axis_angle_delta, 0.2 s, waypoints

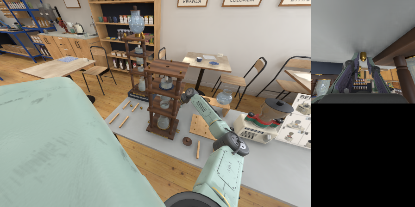R 652 443 30, -46 54 -70, -76 -65 0, 21. Base. Head 48 42. Camera 212 62 615, 50 55 -67, 74 -67 0

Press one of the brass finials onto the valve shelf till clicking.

position: 0.0 0.0 0.0; rotation: -0.39 -0.82 -0.43 0.2; gripper: 0.0
base: 0.0 0.0 0.0
head: -0.1 0.0
